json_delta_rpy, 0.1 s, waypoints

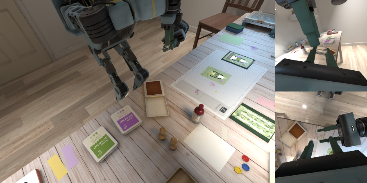R 466 17 933, 2 -1 -100, -41 91 -2, 52. L 463 18 885, 42 -91 0, -79 -36 -49, 31. Camera 868 -485 1285, -55 39 -74, 65 75 -9

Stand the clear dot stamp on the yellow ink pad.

{"right": {"position": {"x": -0.9, "y": -0.4, "z": -0.5}, "rotation": {"roll": -0.1, "pitch": 0.6, "yaw": 0.1}}, "left": {"position": {"x": 0.1, "y": -0.6, "z": 0.6}, "rotation": {"roll": -10.2, "pitch": 22.2, "yaw": -2.0}, "grip": 0.19}}
